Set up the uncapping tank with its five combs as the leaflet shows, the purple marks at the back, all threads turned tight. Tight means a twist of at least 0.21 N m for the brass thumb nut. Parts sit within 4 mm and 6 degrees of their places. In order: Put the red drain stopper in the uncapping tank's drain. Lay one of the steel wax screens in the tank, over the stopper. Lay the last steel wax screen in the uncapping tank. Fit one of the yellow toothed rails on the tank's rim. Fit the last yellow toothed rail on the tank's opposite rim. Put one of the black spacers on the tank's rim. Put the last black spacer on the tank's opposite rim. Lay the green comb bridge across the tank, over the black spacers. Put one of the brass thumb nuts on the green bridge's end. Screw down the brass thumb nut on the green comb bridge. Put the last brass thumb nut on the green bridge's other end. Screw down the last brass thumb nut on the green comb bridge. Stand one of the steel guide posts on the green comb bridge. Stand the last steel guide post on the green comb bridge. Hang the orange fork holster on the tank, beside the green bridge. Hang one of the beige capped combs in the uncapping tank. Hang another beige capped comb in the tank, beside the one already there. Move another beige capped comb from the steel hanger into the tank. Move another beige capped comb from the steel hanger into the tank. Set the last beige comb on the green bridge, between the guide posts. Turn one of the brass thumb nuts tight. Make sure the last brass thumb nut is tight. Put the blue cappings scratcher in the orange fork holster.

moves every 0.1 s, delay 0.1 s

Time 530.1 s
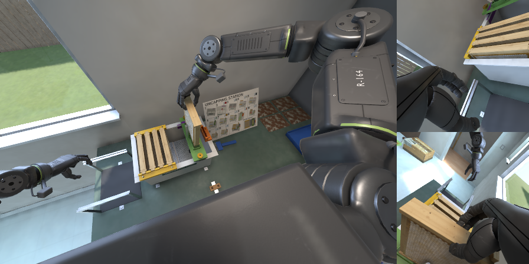C558 R493596342504600491406501466025t513521604i520558605m506558605r492536547l482535543e577533325 L387633289500600500473500404042t513488604i520433606m505433605r492467556l482467550e377555201 E481557

R500496498500501500500
Rt503526490i498489497m499485493
R500497499
hold
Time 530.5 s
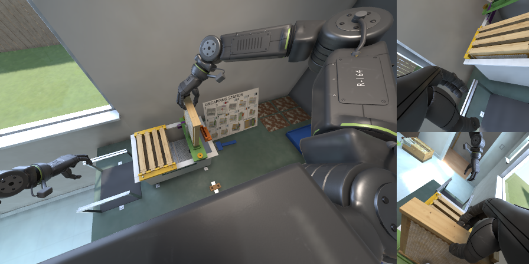C558 R493596342504599491406501466025t513521604i520558605m506558605r492536547l482535543e577533325 L387633289500600500473500404042t513488604i520433606m505433605r492467556l482467550e377555201 E481557

hold
R501499499
R501502498
R501503498
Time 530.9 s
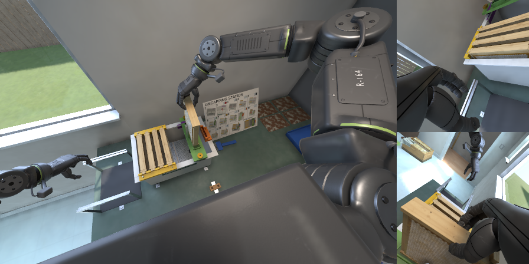C558 R493596342504599491406501466025t514521604i519558605m506558605r492536547l482535543e577534325 L387633289500600500473500404042t513488604i520433606m505433605r492467556l482467550e377555201 E481557

R501504498
R501496499
hold
R501493499
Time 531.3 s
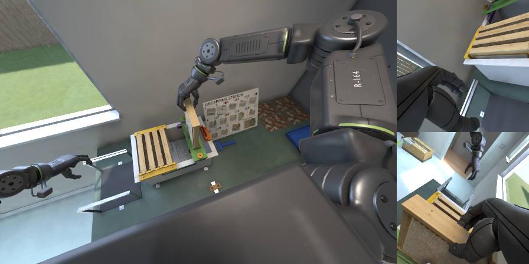C558 R493597342504599491406501466025t514521604i519558605m506558605r492536547l482535543e577534325 L387633289500600500473500404042t513488604i520433606m505433605r492467556l482467550e377555201 E481557

hold
hold
hold
Rt501526490m499486494
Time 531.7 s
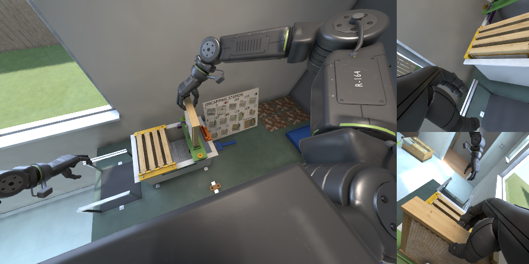C558 R493597342504599491406501466025t514521604i519558605m506558605r492536547l482535543e577534325 L387633289500600500473500404042t513488604i520433606m505433605r492467556l482467550e377555201 E481557

hold
hold
hold
hold
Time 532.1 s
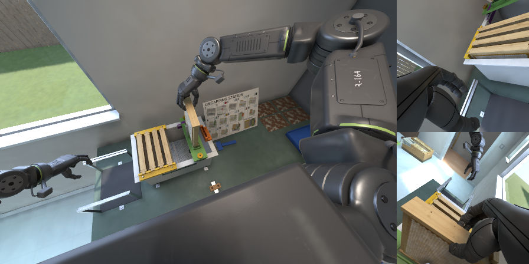C558 R493597342504599491406501466025t513521604i519558605m505558605r492536547l482535543e577534325 L387633289500600500473500404042t513488604i520433606m505433605r492467556l482467550e377555201 E481557

R501496498500501500500
hold
hold
R502496499
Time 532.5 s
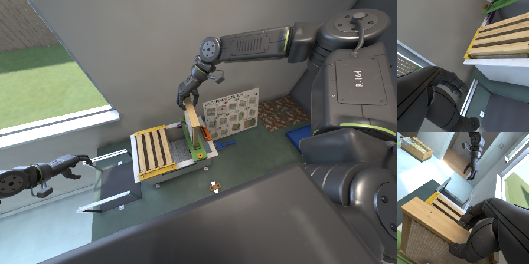C558 R493596342504599491406501467025t513521604i519558605m505558605r492536547l482535543e577534325 L387633289500600500473500404042t513488604i520433606m505433605r492467556l482467550e377555201 E481557

hold
hold
R501496499
hold
hold
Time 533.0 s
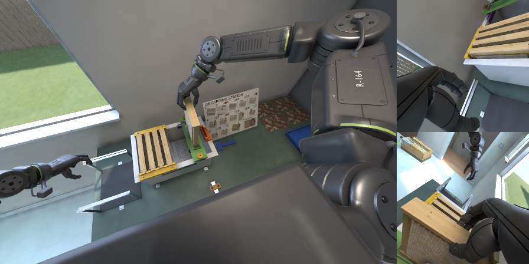C558 R493596342504599491406501467025t513521604i519558605m505558605r492536547l482535543e577534325 L387633289500600500473500404042t513488604i520433606m505433605r492467556l482467550e377555201 E481557

hold
R501497498501499501500t500526491
hold
R502497498500498500500
R502497498500498500500
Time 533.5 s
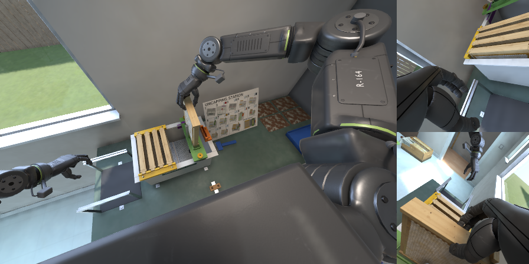C558 R493596342503600491406500466025t512521604i519558605m505558605r492536547l482535543e577534325 L387633289500600500473500404042t513488604i520433606m505433605r492467556l482467550e377555201 E481557

R501497498500498500500t502526490i500490498
R501496498
R501496498500499500500
R501498498500499500500
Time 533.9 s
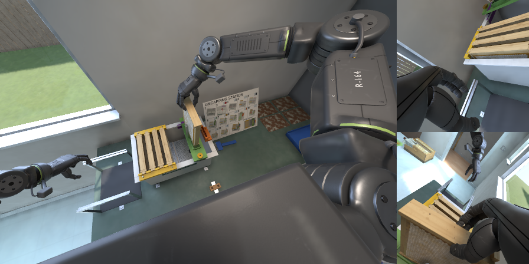C558 R493596342504600491407500464025t511521604i520558605m505558605r492536547l482535543e577534325 L387633289500600500473500404042t513488604i520433606m505433605r492467556l482467550e377555201 E481557

R501500498
R501502498
R502503498t504526490i498490497
R502504498
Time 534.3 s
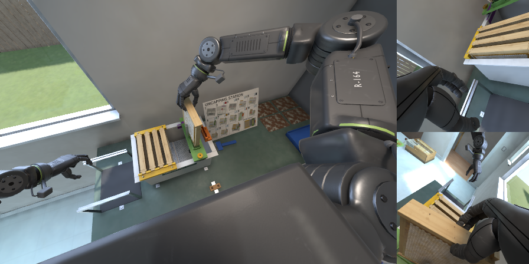C558 R493597342504600491407500464025t511521604i520558606m505559605r492536547l482535543e577535325 L387633289500600500473500404042t513488604i520433606m505433605r492467556l482467550e377555201 E481557

R502503499
R501503499
R501496498
R501495498
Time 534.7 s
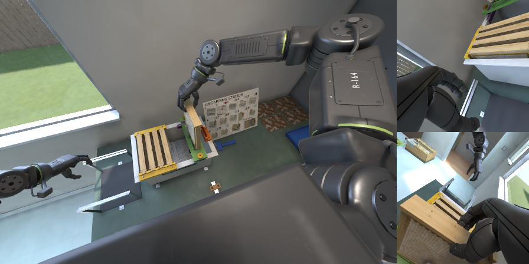C558 R493599342504600491407501464025t512522604i519559605m505559605r492536547l482535543e576536325 L387633289500600500473500404042t513488604i520433606m505433605r492467556l482467550e377555201 E481557

hold
hold
hold
hold
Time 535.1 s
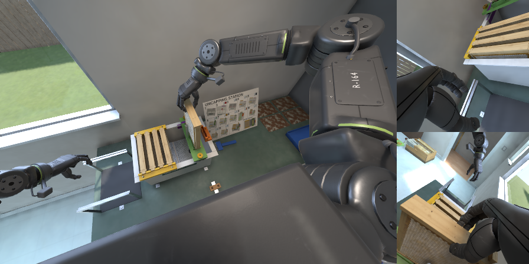C558 R493598342504600491407501464025t513522604i519559605m505558605r492536547l482535543e577536325 L387633289500600500473500404042t513488604i520433606m505433605r492467556l482467550e377555201 E481557

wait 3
R501496499
hold
R501495499
R501494499
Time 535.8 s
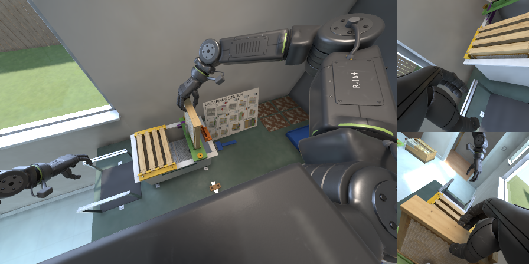C558 R493598342504600491407501464025t513522604i519559605m505558605r492536547l482535543e577536325 L387633289500600500473500404042t513488604i520433606m505433605r492467556l482467550e377555201 E481557

R502494498
R502494498
R501494499
R501494499
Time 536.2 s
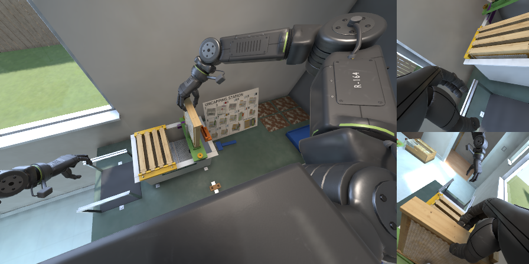C558 R493597342504600491407501464025t513522604i519559605m505558605r492536547l482535543e577535325 L387633289500600500473500404042t513488604i520433606m505433605r492467556l482467550e377555201 E481557

R501494499
hold
hold
hold
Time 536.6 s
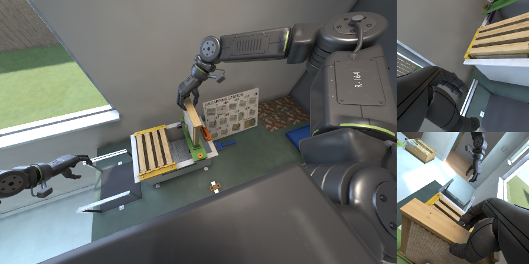C558 R493596342504600491407500464025t513522604i519559605m505558605r492536547l482535543e577535325 L387633289500600500473500404042t513488604i520433606m505433605r492467556l482467550e377555201 E481557

hold
hold
R501496498
R501496498500501500500
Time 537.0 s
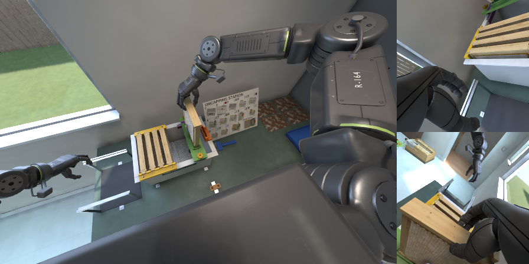C558 R493596342504600491407500464025t513522604i519559605m505558605r492536547l482535543e577535325 L387633289500600500473500404042t513488604i520433606m505433605r492467556l482467550e377555201 E481557

hold
R501497498500502500500
hold
R501497498
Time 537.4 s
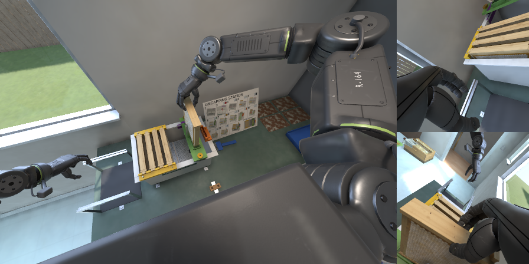C558 R493596342504600491406500465025t513522604i519559605m505558605r492536547l482535543e577535325 L387633289500600500473500404042t513488604i520433606m505433605r492467556l482467550e377555201 E481557

R501497498500501500500
R501499498
R501501498
R501503498
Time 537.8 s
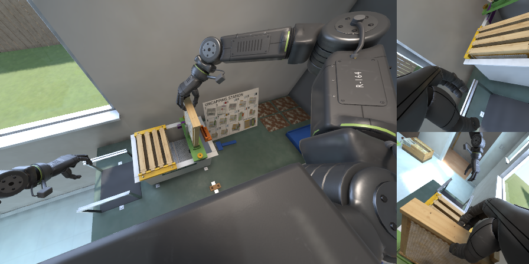C558 R493597342504599491406501466025t513522604i519559605m505558605r492536547l482535543e577535325 L387633289500600500473500404042t513488604i520433606m505433605r492467556l482467550e377555201 E481557

R501503499
R501503499
R501503499
R501504498
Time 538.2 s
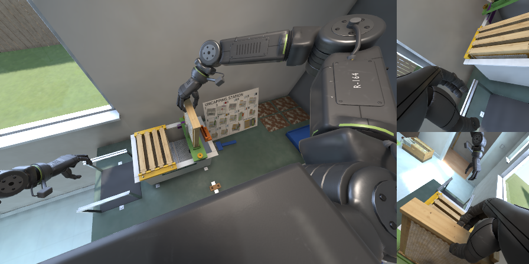C558 R493599342504599491406500466025t513522604i519559605m505558605r492536547l482535543e577536325 L387633289500600500473500404042t513488604i520433606m505433605r492467556l482467550e377555201 E481557

R501504498
R501503498
R501496499
hold
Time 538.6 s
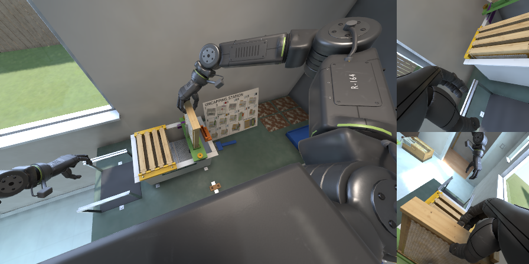C558 R493600342504600491406501466025t513522604i519559605m505558605r492536547l482535543e577537325 L387633289500600500473500404042t513488604i520433606m505433605r492467556l482467550e377555201 E481557

hold
hold
hold
hold
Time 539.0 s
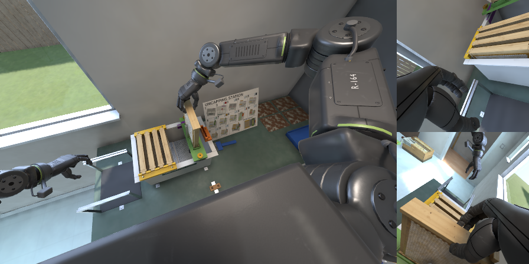C558 R493600342504599491406501466025t513521604i519559605m505558605r492536547l482535543e577537325 L387633289500600500473500404042t513488604i520433606m505433605r492467556l482467550e377555201 E481557

R502497498
hold
R501497499
R500498501498500500500
R500499503497500500500m499484493
